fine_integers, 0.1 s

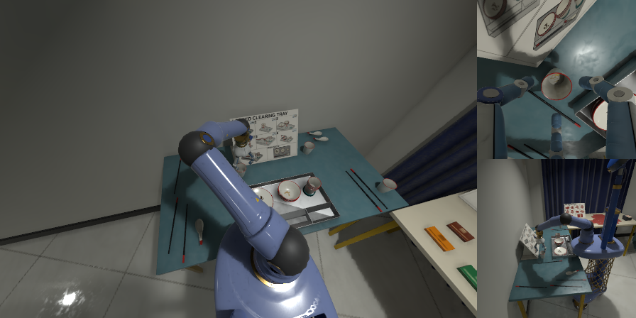R 540 -7 894, 0 -2 -100, -97 -24 1, 78, tips 0 -47 146, 41 23 146, -41 23 146. Base. Camera 14 134 1600, 61 -14 -78, -23 -97 0
54008,-701,89443,24651,-19206,170,7805,0,-4703,14638,4088,2345,14649,-4070,2335,14647,0,0,0

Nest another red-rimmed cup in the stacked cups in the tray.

53849,-546,88970,24666,-19209,162,7858,0,-4739,14631,4114,2355,14652,-4093,2347,14650,4,9,0
